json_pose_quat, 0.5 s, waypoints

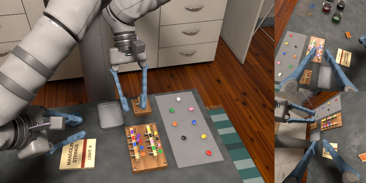R 388 -466 176, 4 74 -67, 72 -49 -50, 19. L 446 -306 156, 43 -39 -82, -65 -76 2, 30. Camera 756 -715 694, -43 59 -69, 81 58 -1
{"right": {"position": [0.388, -0.466, 0.176], "rotation": [0.367, -0.845, -0.349, -0.174], "gripper": 0.019}, "left": {"position": [0.446, -0.306, 0.156], "rotation": [0.113, 0.895, -0.330, 0.279], "gripper": 0.030}}

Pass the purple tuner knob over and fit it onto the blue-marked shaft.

{"done": true}
